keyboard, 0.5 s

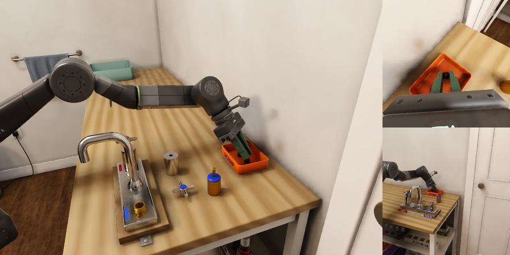R 150 401 629, 51 82 -28, -49 0 -87, 15. Camera 1262, -2 44 90, 100 5 0

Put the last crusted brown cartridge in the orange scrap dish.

> f4 z15
